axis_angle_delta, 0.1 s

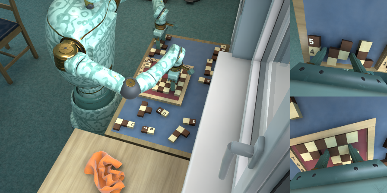R 538 -22 33, 0 -1 -100, 0 -100 1, 58. L 369 288 18, 0 0 -100, -9 -100 0, 75. Base. Camera 756 -946 1100, -25 58 -78, 94 33 -5

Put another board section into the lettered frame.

right position: 0.0 0.0 -0.3; rotation: 0.88 -0.38 -0.29 0.1; gripper: 4.9
left position: 0.0 0.0 0.0
base: 0.0 0.0 0.0
